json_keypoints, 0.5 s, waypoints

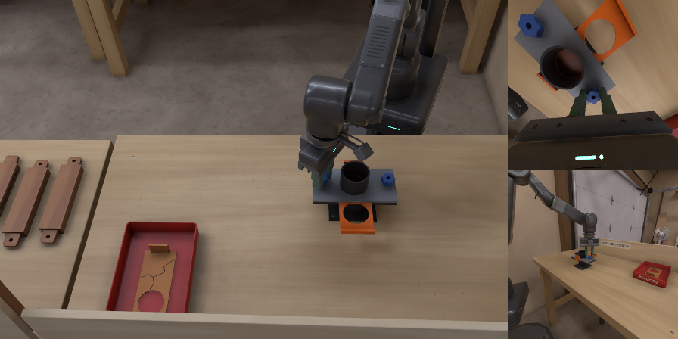R 556 -8 85, 0 1 -100, 98 -19 0, 25. Base. Camera 1215 213 972, -55 -31 -78, -43 90 -6
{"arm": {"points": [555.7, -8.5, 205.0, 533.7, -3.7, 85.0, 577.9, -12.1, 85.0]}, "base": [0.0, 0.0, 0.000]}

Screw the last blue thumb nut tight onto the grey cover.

{"arm": {"points": [557.1, -9.4, 205.2, 542.0, 16.0, 85.1, 572.1, -35.9, 85.3]}, "base": [-0.1, 0.0, 0.000]}
